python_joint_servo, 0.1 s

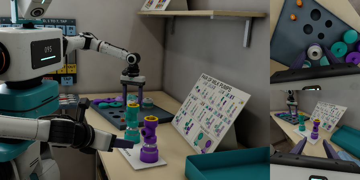R joints 58 72 -76 107 -38 35 -78, 476 -156 149, 31 86 -41, 94 -34 0, 73. L joints 75 93 -90 101 88 -76 -90, 342 529 52, 0 0 -100, -99 14 0, 76. Torso joints 381. Base. Camera 714 -959 529, -23 94 -25, 97 24 3
right.servo_j([1.005, 1.259, -1.323, 1.869, -0.665, 0.606, -1.355])
right.gripper.move(0.073)
left.servo_j([1.312, 1.627, -1.563, 1.771, 1.533, -1.323, -1.565])
left.gripper.move(0.076)
torso.move(0.381)
base.move(0.000, 0.000, 0.000)

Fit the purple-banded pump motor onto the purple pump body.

left.gripper.move(0.048)
